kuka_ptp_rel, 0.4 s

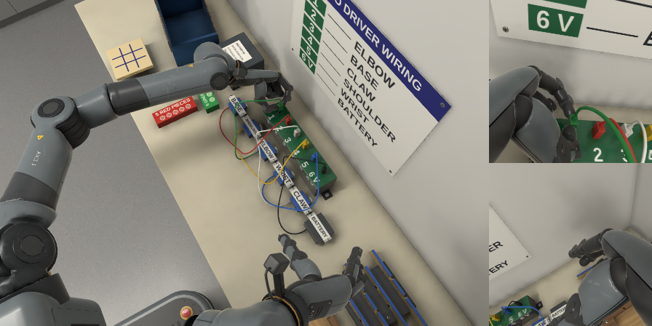R joints 52 26 -32 132 28 -115 126, 524 -4 325, 35 65 -68, 74 -64 -23, 96, tips 17 -13 122, 29 106 123, 6 107 125, -18 107 121. L joints 35 72 -35 80 101 -42 35, 678 380 88, 10 -70 -71, -95 -28 14, 2, tips 16 -33 107, 25 -58 109, 6 -45 63, -14 -43 56. Torso joints 594. Camera 399 -62 949, 13 37 -92, 88 -47 -6

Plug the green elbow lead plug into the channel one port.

L: PTP_REL {A1 -0.54, A2 -0.67, A3 0.12, A4 -0.53, A5 0.08, A6 0.72, A7 -1.50}
L: GRIP(0.5)
